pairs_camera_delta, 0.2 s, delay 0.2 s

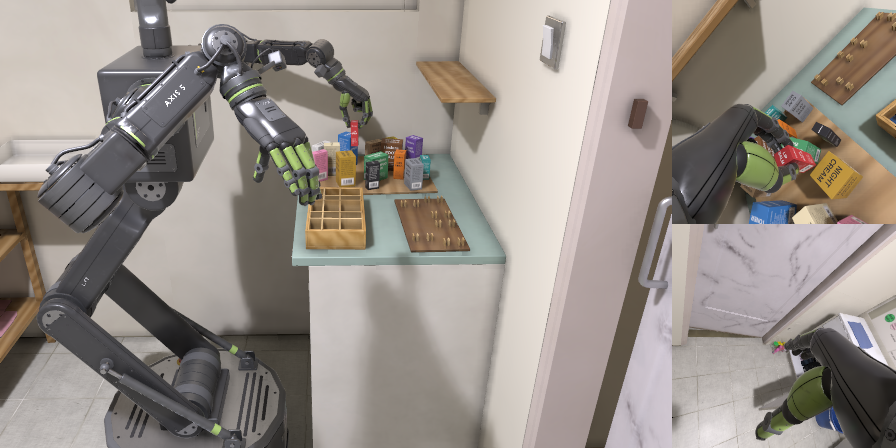R -80 -63 932, -1 90 45, 80 27 -54, 96, tips 15 -12 123, 21 106 124, 4 106 125, -13 107 122, -28 104 102. L 56 -295 1729, 0 89 46, -99 -7 13, 17, tips 16 -30 124, 22 -62 125, 4 -62 125, -10 -40 66, -21 -39 60. Base. Camera 708, 0 -89 -45

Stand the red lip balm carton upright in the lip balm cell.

R: position x=+0 y=+0 z=+0 rotation rx=+0.1 ry=+0.0 rz=+0.0 thumb thumb_x=+0 thumb_y=+0 thumb_z=+0 | L: position x=-34 y=+36 z=-57 rotation rx=-0.4 ry=+15.8 rz=+8.4 grip=-15 thumb thumb_x=+0 thumb_y=-9 thumb_z=-2 index index_x=+0 index_y=+5 index_z=-2 middle middle_x=+0 middle_y=+4 middle_z=-1 ring ring_x=+0 ring_y=+0 ring_z=+0 little little_x=+0 little_y=+0 little_z=+0
